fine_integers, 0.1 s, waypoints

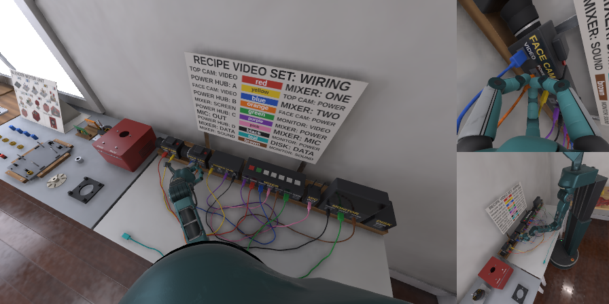R 581 -25 78, 68 -56 -47, -37 -82 44, 2, tips 0 -13 151, 2 1 147, -11 7 151. Base. Head -18 50. Camera 104 -23 734, 61 -20 -76, -30 -95 0
58064,-2458,7777,22737,-1912,11235,200,0,-1286,15133,157,91,14709,-1146,661,15098,0,0,0,-3085,8693

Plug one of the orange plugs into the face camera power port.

58285,-2649,7748,22739,-1905,11236,0,-100,309,14236,-157,-18,14581,553,-1038,13697,-4,0,1,-3047,8700
